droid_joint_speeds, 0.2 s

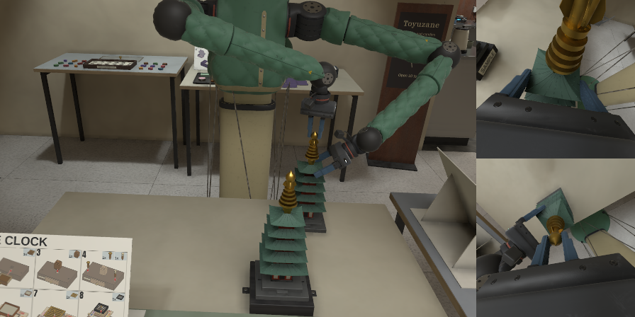R joints 97 2 -109 109 91 -70 123, 535 238 367, -1 -1 -100, -32 -95 1, 24. L joints 63 73 -99 119 129 -34 -86, 535 257 236, -2 -82 -58, -100 3 0, 92. Torso joints 841. Base. Camera 1816 -12 889, -90 -1 -44, -2 100 3

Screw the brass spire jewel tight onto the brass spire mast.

[0.00, 0.00, 0.00, 0.02, -0.04, -0.01, 0.71, 0.64, 0.00, 0.00, 0.00, 0.00, 0.00, 0.00, 0.00, 0.20, -0.001, 0.000, 0.000, 0.00]
